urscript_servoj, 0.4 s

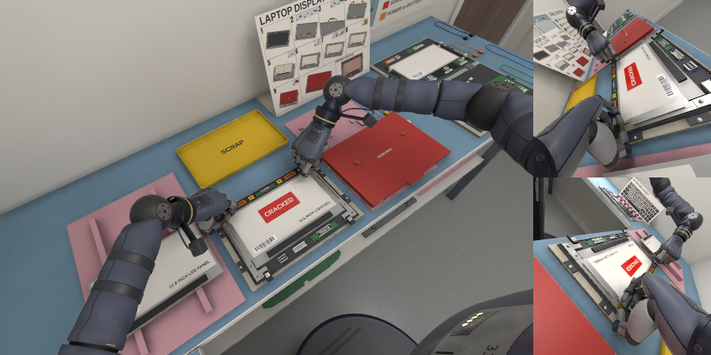R joints 70 39 -81 73 116 -72 -81, 545 -158 3, -2 5 -100, -27 96 5, 5, tips 18 32 106, 19 60 108, 7 44 68, -10 41 61, -22 40 55. L joints 62 41 -73 86 97 -56 -45, 554 121 2, 1 -5 -100, -20 98 -5, 5, tips 17 -32 106, 19 -61 109, 7 -44 67, -10 -42 59, -22 -40 54. Torso joints 644. Base. Camera 216 185 634, 50 -30 -82, -57 -82 -5
servoj([1.2201, 0.6785, -1.4105, 1.2663, 2.0248, -1.2641, -1.4182]) # right
rq_move(241) # right
set_thumb([0.018, 0.032, 0.106]) # right
set_index([0.019, 0.060, 0.108]) # right
set_middle([0.007, 0.044, 0.068]) # right
set_ring([-0.010, 0.041, 0.061]) # right
set_little([-0.022, 0.040, 0.055]) # right
servoj([1.0863, 0.7230, -1.2661, 1.5039, 1.6908, -0.9778, -0.7909]) # left
rq_move(242) # left
set_thumb([0.017, -0.032, 0.106]) # left
set_index([0.019, -0.061, 0.109]) # left
set_middle([0.007, -0.044, 0.067]) # left
set_ring([-0.010, -0.042, 0.059]) # left
set_little([-0.022, -0.040, 0.054]) # left
set_torso([0.644])
set_base([0.000, 0.000, 0.0000])

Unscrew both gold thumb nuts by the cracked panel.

servoj([1.2558, 0.8883, -1.5507, 1.6332, 1.7485, -0.7369, -0.6181]) # right
rq_move(242) # right
set_middle([0.006, 0.044, 0.073]) # right
set_ring([-0.010, 0.040, 0.064]) # right
set_little([-0.022, 0.040, 0.057]) # right
servoj([1.1642, 0.4916, -1.2510, 1.1038, 1.9045, -1.4625, -1.5298]) # left
set_thumb([0.017, -0.033, 0.106]) # left
set_index([0.019, -0.061, 0.108]) # left
set_middle([0.007, -0.044, 0.073]) # left
set_ring([-0.010, -0.041, 0.064]) # left
set_little([-0.022, -0.040, 0.057]) # left
set_torso([0.643])
set_base([0.000, 0.000, 0.0001])
